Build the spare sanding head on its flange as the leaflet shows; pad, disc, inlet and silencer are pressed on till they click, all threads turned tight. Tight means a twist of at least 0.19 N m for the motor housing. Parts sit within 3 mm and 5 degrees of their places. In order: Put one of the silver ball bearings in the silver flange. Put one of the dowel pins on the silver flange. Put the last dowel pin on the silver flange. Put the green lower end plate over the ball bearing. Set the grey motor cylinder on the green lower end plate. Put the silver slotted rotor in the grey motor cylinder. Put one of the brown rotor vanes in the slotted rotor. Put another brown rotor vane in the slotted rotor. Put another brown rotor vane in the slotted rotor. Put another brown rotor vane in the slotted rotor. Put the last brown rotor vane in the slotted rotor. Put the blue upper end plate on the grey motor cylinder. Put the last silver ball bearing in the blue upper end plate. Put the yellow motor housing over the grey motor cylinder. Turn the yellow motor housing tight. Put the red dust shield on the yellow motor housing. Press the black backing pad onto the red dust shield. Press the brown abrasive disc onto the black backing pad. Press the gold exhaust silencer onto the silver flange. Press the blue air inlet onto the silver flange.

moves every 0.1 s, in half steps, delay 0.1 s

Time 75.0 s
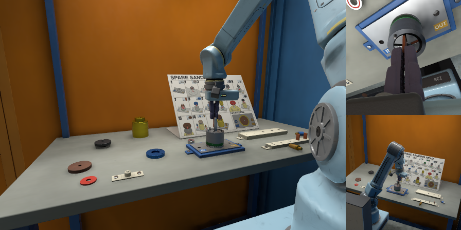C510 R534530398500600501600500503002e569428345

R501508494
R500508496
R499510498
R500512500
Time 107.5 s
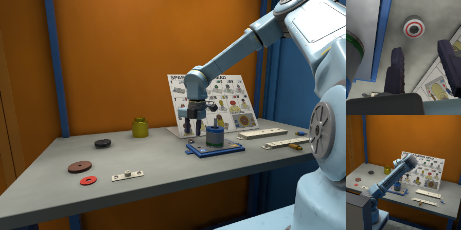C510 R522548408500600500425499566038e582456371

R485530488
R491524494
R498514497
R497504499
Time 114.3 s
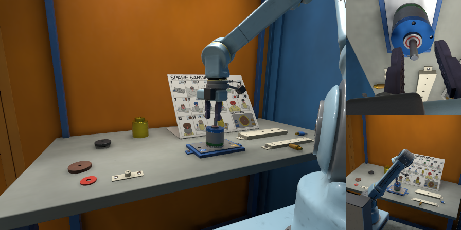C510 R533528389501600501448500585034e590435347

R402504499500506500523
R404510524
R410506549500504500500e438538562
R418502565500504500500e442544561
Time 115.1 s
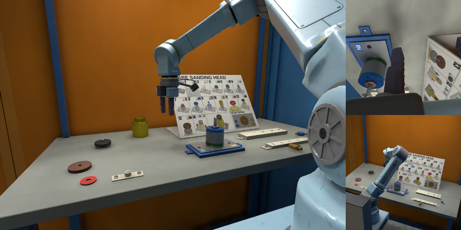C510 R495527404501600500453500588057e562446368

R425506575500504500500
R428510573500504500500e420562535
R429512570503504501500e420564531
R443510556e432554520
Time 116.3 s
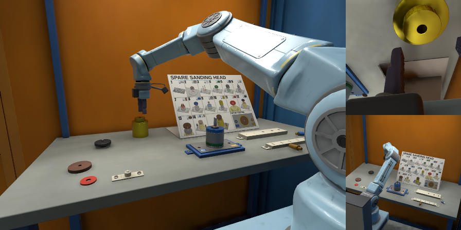C510 R468532429500600500458500591057e532468379

R492532498
R498518501
hold
hold
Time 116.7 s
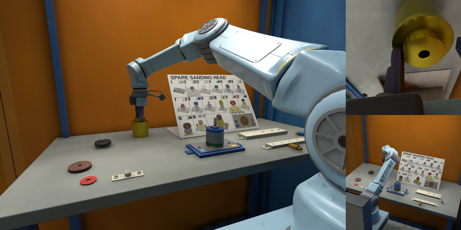C510 R466538429500600500458500591057e530471380

R500500500500500500460
R500500500500500500460
R500500500500500500460
R500500500500500500460
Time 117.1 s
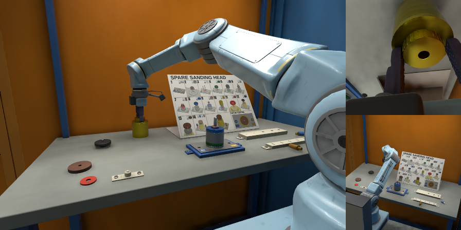C510 R466538429500600500458500591044e530471380

R500500500500500500490
R500500500500500500490
R500500500500500500490
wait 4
R507474496500498500500
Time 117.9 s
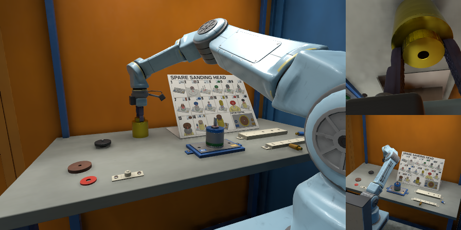C510 R466538429500600500458500591043e530471380

R518448491500494500500
R545430481501484502500
R567432471500474500500
R581436464500468500500e586434475
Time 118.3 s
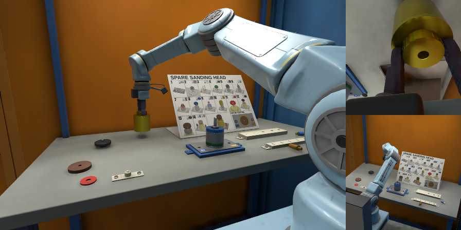C510 R470529426499600500452499588043e535464378

R584442457500466500500
R587446453500466500500
R581446448500466500500
R578446444499466498500
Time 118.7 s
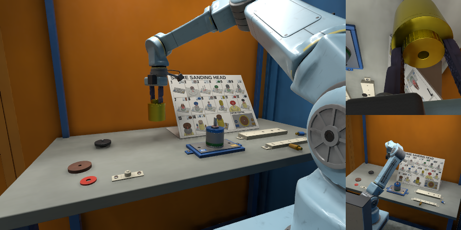C510 R489516417499600501432499573043e555449371

R579446442499466498500e575446439
R577446438500466500500e573450436
R576446441500466500500e568452428
R579446442500466500500e563456424
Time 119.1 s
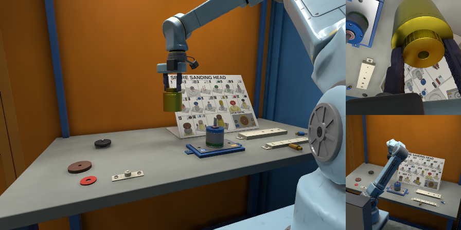C510 R506505405500600501415499553043e571437357

R585450447497466499500
R593458459499466498500
R592472474500468500500
R588506486500472500500
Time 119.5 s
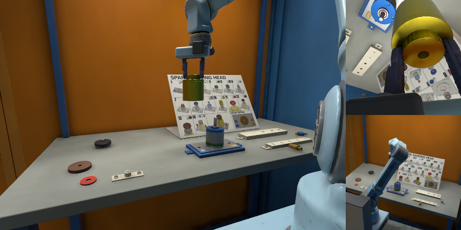C510 R524495394500600501404500530043e584428340

R573544495500480500500
R546582501498488501500e546532520
R519598500e533538540
R504584500500500500500e517530537
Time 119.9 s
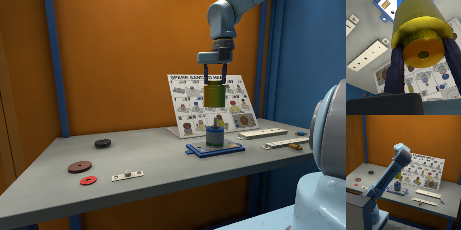C510 R539503392500600500401500514043e596431336

R499554498
R502526499
hold
R500498500
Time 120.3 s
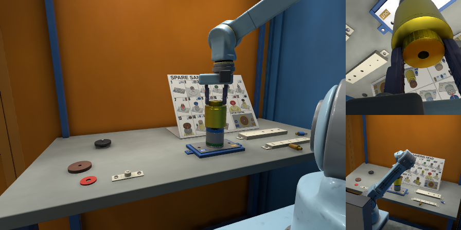C510 R540517392500600500401500514043e598436342

hold
hold
R500502500
R500506500499500503500
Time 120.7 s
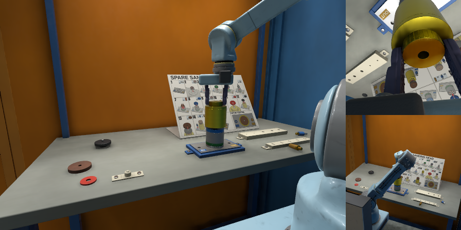C510 R540517392500600500401500514043e598436342

R500510500
R501510502
R500508500
R500508500
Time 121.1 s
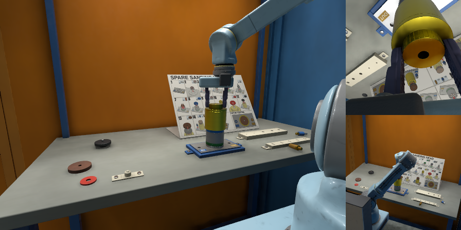C510 R540520392499600500401499514043e599437343

R500510500
R500510500
R499508498
R499508498
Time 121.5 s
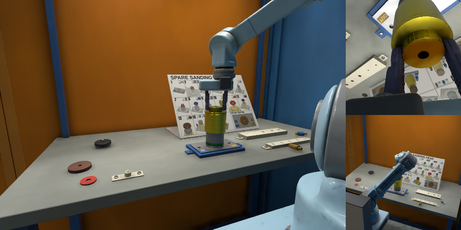C510 R540522392499600500401499514043e599438345

R500510500
R500510500
R500508500
R500508500
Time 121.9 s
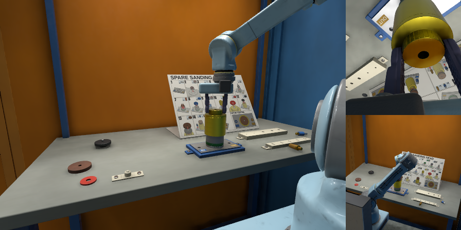C510 R540524392499600500401499514043e599439346

R500508500
R500508500
R500508500
R500510500
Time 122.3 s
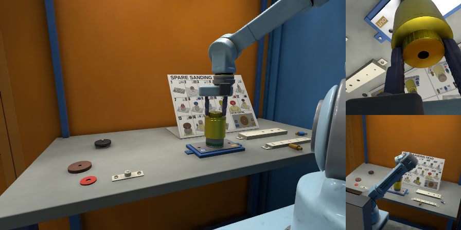C510 R540527392499600500401499514043e599439347

R499510498
R499508498
R500508500
R500510500
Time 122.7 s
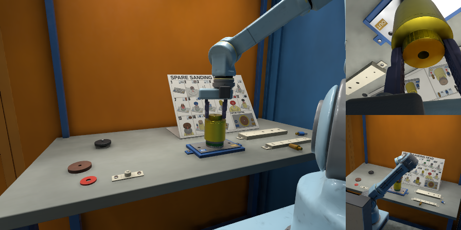C510 R540529392499600500401499514043e599440348

R500510500
R500508500
R500508500
R501508497
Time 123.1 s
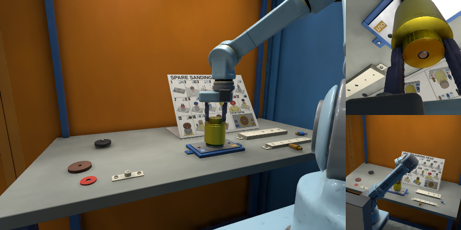C510 R540531392499600500401499514043e599441349

R499508498
R500506500
hold
hold
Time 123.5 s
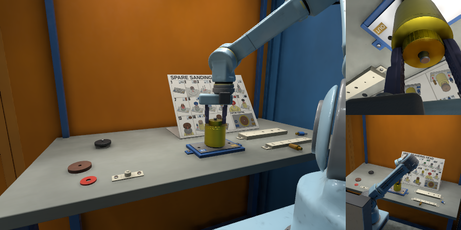C510 R540533392499600500401499514043e599442350

hold
R498500494501522502500e501498497
R498500489501548502500
R496500486501570502500e465466480
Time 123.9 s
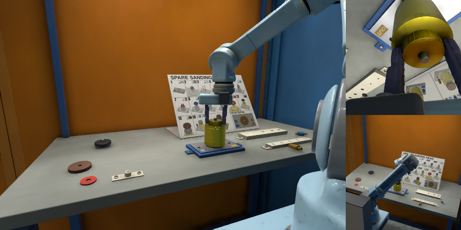C510 R540533391499600500404499526043e599442350

R492500484501588502500e450456475
R489500483498598501500e426446470
R486500485498600501500e418448469
R484500489500602500500e434466479
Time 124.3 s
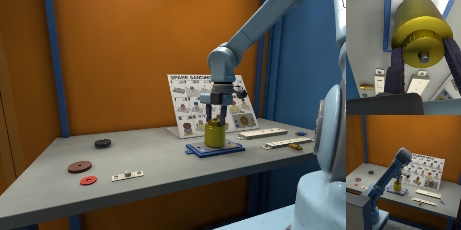C510 R538533388499600501441499581043e588433345

R482500490500604500500e446478487
R481500496500604500500e451484494
R480500499500604500500e452486495
R481500503500608500500e453490497
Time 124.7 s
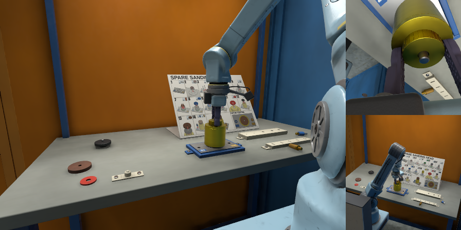C510 R534533387499600501515499599043e576427342

R481500508500610500500e455494500
R483500511500608500500e459496503
R485500514498610501500e460498504
R490500518498610501500e463500505
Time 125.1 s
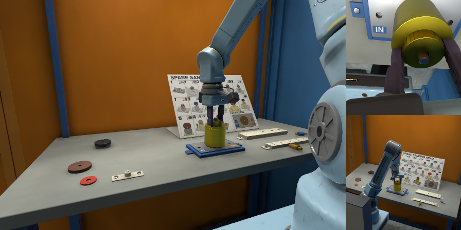C510 R530533390500600501584499554043e566425342

R494500520498612501500e468502506
R499500520498614501500e473504506
R503500519501614502500e474502505
R508500519501612502500e476502504
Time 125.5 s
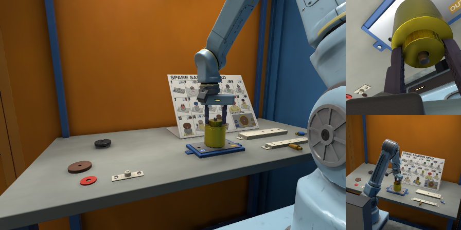C510 R530533394501600500596499472043e559425343

R512500518501612502500e478502502
R516500514501612502500e480500499
R519500511501614502500e482500498
R520500506501612502500e482498495
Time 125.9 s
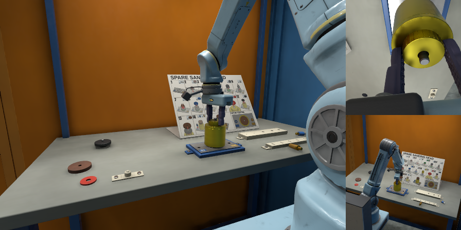C510 R532534397501600499541499409043e553425343

R521500503501610502500e481496493
R522500498501610502500e482496490
R522500493500612500500e482496488
R518500488500614500500e481494486
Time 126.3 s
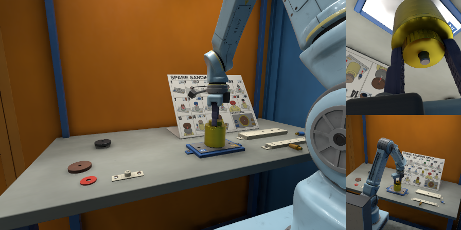C510 R537534398499600499457499410043e549425342

R516500485500610500500e479494485
R512500482500610500500e477494484
R509498480500606500500e477494484
R504498481500592500500
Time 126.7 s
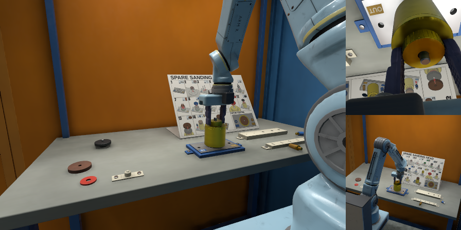C510 R540534394499600500404499473043e545424338

R502498484500566500500e471498488
R501500490499548498510e456504491
R500500493499528498500e464506492
hold
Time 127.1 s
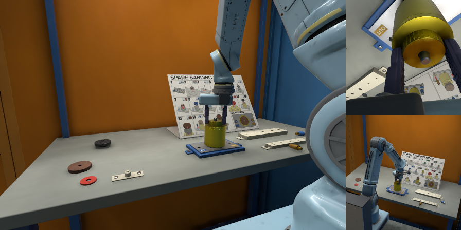C510 R540534392499600500402499521048e537423336

R502500499500500500500
hold
R502500499
R504498500500498500500e492500498
